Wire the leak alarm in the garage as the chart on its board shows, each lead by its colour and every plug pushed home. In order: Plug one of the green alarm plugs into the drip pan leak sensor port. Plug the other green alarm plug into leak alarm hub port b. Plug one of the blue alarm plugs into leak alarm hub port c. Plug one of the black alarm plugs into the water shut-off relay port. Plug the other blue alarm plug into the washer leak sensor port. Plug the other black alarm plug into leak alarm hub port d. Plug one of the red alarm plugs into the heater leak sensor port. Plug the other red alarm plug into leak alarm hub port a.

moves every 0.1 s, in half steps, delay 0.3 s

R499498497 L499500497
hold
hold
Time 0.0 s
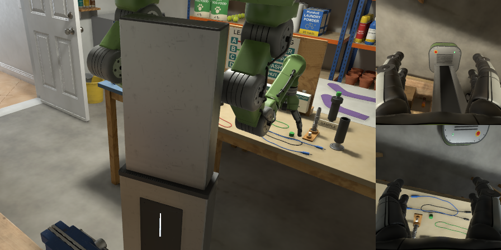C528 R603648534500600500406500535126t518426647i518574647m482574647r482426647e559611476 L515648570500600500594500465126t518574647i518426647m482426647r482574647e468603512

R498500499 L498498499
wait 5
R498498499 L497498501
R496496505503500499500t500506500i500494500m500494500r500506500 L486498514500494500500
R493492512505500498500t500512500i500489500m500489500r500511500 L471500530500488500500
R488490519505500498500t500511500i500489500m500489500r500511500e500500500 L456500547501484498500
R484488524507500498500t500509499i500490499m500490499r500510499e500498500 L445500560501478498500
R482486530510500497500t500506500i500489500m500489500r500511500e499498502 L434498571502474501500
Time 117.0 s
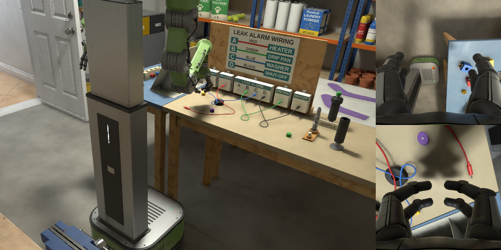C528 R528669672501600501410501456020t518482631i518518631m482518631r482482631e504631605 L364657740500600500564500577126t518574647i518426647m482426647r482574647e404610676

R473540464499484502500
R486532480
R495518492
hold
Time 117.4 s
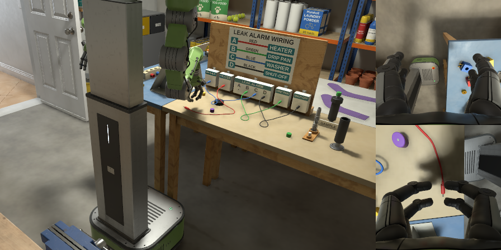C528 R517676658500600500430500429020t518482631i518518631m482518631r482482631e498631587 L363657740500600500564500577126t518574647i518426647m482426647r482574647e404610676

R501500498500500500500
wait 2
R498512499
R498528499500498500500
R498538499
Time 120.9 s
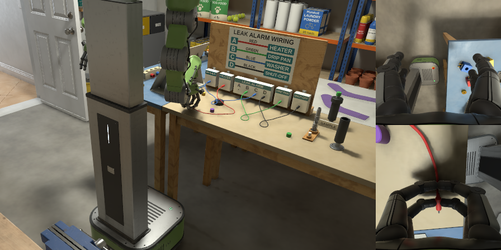C528 R515685657500600500431500428000t518492630i518505630m482510629r482489629e497634583 L364657740500600500564500577126t518574647i518426647m482426647r482574647e404610676

Rr500524483
hold
R503496497500502500500
R522488493500512500500
R544476491502526501500
R571464489502538501500
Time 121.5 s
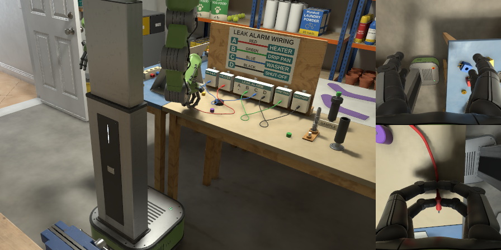C528 R515684657500600500431500428000t518492631i518505630m482510629r482489629e497634583 L364657740500600500564500577126t518574647i518426647m482426647r482574647e404610676

R589456487500546500500
R595452492498548499500
R596454500499546497500
R595464521499548497500
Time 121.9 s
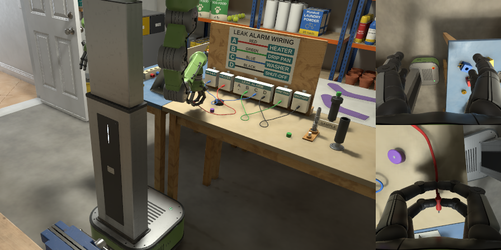C528 R524679656499600501419500441000t518492631i518505630m482510629r482489629e496633585 L364657740500600500564500577126t518574647i518426647m482426647r482574647e404610676

R590474545498550499500
R578484564498556499500e564486580
R568490573501562498500e557484575
R562494577501566498500
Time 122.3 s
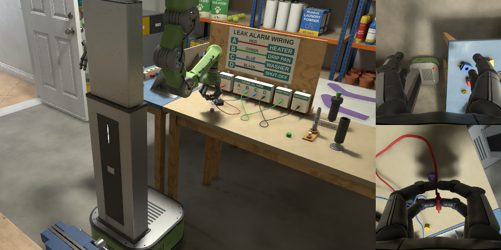C528 R544670657500600500404500473000t518492631i518505630m482510629r482489629e502630597 L364657740500600500564500577126t518574647i518426647m482426647r482574647e404610676

R560498579501566498500
R560504579501562498500
R561514577503554499500
R558522567503540497500
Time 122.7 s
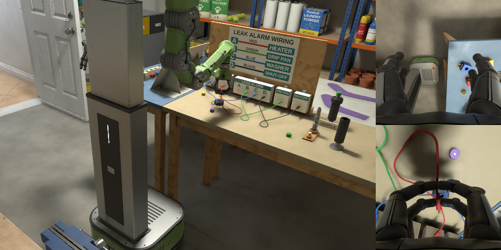C528 R560668672499600499402499518000t518492631i518505630m482510629r482489629e516627614 L364657740500600500564500577126t518574647i518426647m482426647r482574647e404610676

R551526552503524497500
R538526536503512499500
R527524523
R516520515t500518486
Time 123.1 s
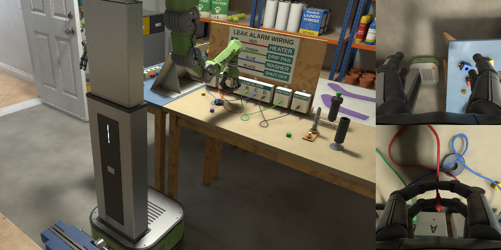C528 R573671689499600499416500555000t518492631i518505630m482510629r482489629e528623629 L364657740500600500564500577126t518574647i518426647m482426647r482574647e404610676

R510514508
hold
hold
hold
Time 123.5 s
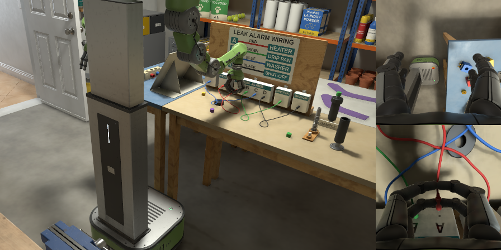C528 R580676695499600499420500560000t518492631i518505630m482510629r482489629e533619635 L364657740500600500564500577126t518574647i518426647m482426647r482574647e404610676

hold
hold
hold
hold
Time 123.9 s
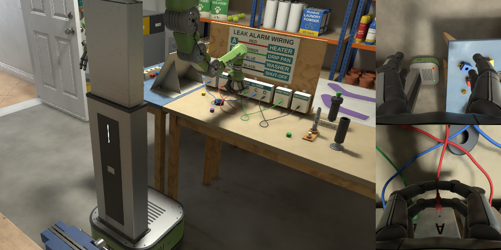C528 R581677696500600500419500559000t518493631i518505630m482510629r482489629e533619635 L364657740500600500564500577126t518574647i518426647m482426647r482574647e404610676

R501500503
R503500508503502499500
R505498508
R504498506
R505498504
R507498505
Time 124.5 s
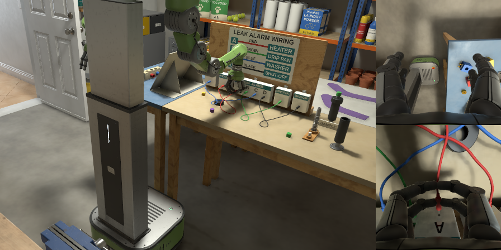C528 R581677697500600500420500560000t518492631i518505630m482510629r482489629e533619636 L364657740500600500564500577126t518574647i518426647m482426647r482574647e404610676

R509496505
R506496507
R507496509
R509494510
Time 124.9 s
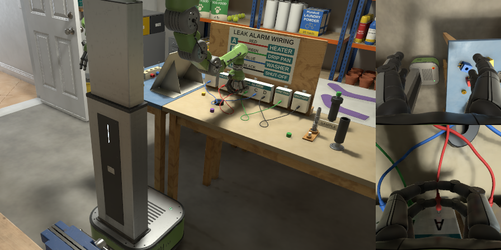C528 R582677699500600500420500560000t518492631i518505630m482510629r482489629e534617637 L364657740500600500564500577126t518574647i518426647m482426647r482574647e404610676

R509496510
R510496512
R512494513i500474479
R515494517
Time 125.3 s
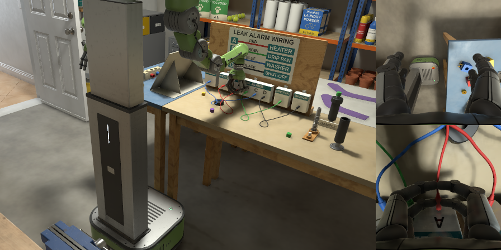C528 R583677700500600500420500560000t518493631i518505630m482510629r482489629e536616639 L364657740500600500564500577126t518574647i518426647m482426647r482574647e404610676

R513496516
hold
R511496511
R508496507
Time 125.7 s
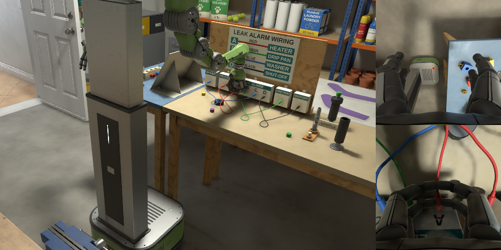C528 R584677701500600500420500560000t518492631i518505630m482510629r482489629e537614641 L363657739500600500564500577126t518574647i518426647m482426647r482574647e404610676

R506496502
R503498499
R499498497
R499498497
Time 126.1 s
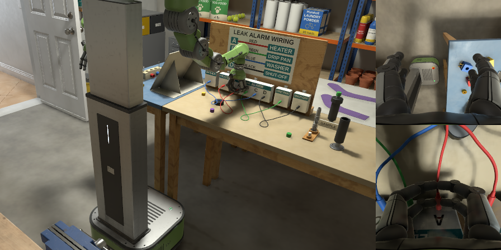C528 R584677701500600501420500560000t518492631i518505630m482510629r482489629e537614641 L363657739500600500564500577126t518574647i518426647m482426647r482574647e404610676

hold
hold
hold
hold
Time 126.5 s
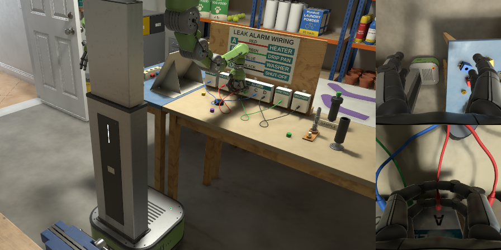C528 R584677701500600501420500560000t518493631i518505630m482510629r482489629e536615640 L364657740500600500564500577126t518574647i518426647m482426647r482574647e404610676

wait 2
Rt500516488i500476481m500478485r500523485
R501498498497500501500t500504494i500491491m500491493r500510493
Rt500487500i500513499m500510500r500491500
R499496497t500478501i500525500m500520501r500481501
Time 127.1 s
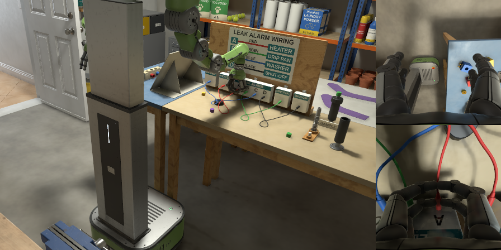C528 R584677701500600501420500560000t518493631i518505630m482510629r482489629e536615640 L364657740500600500564500577126t518574647i518426647m482426647r482574647e404610676

R498486495t500476503i500528502m500522502r500479502
R495476490t500487501i500517501m500514501r500486501
R488464480t500497500i500506500m500505500r500495500
R479454466
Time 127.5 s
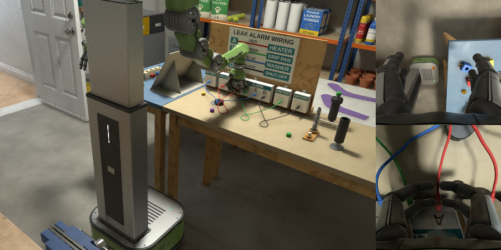C528 R584676701500600500420500560018t518481631i518515629m482518629r482482629e536614640 L364657740500600500564500577126t518574647i518426647m482426647r482574647e404610676

R465444450503500497500i500499500
R454438435507500494500t500501499
R447440426511500494500
R444446423514500492500
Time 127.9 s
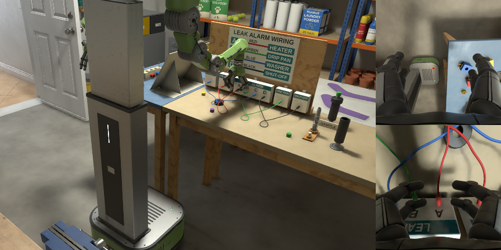C528 R581669697500600500420500560047t518469632i518531630m482531630r482469630e534617637 L364657740500600500564500577126t518574647i518426647m482426647r482574647e404610676

R443452420514500491500
R445454421514500491500
R452462430512500490500
R462470443510500491500
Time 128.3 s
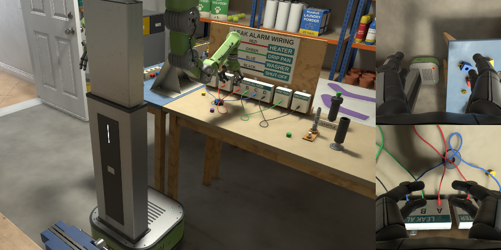C528 R571656683507599509420500560045t518470631i518531630m482531630r482469630e522625622 L364657740500600500564500577126t518574647i518426647m482426647r482574647e404610676

R471478459506500496500
R481486471505500498500
R491494484
hold
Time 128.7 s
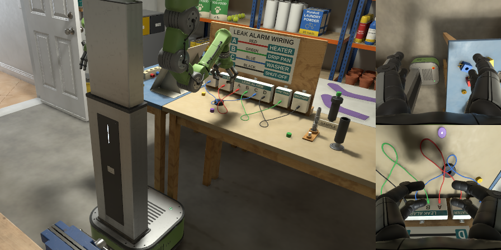C528 R560648669515597520420500560045t518470631i518531630m482531630r482469630e510629606 L364657740500600500564500577126t518574647i518426647m482426647r482574647e404610676

hold
hold
hold
hold
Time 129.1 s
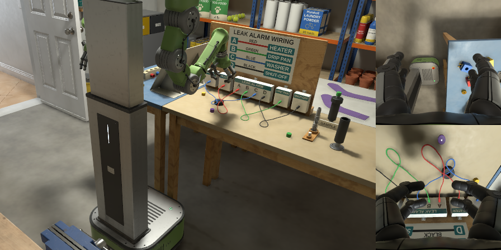C528 R558646665516596522420500560045t518470631i518531630m482531630r482469630e507629602 L364657740500600500564500577126t518574647i518426647m482426647r482574647e404610676

hold
hold
hold
hold
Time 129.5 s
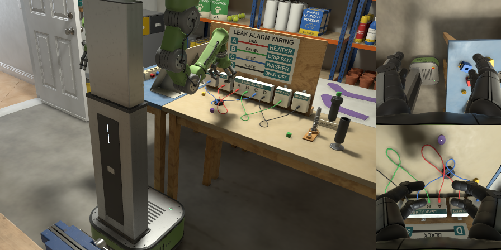C528 R558646665516596522420500560045t518470631i518531630m482531630r482469630e507629602 L364657740500600500564500577126t518574647i518426647m482426647r482574647e404610676

hold
hold
hold
hold
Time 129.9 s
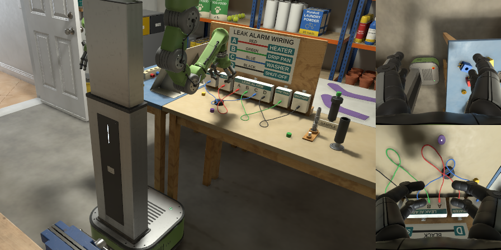C528 R558646665516596522420500560045t518470631i518531630m482531630r482469630e507629602 L364657740500600500564500577126t518574647i518426647m482426647r482574647e404610676

done
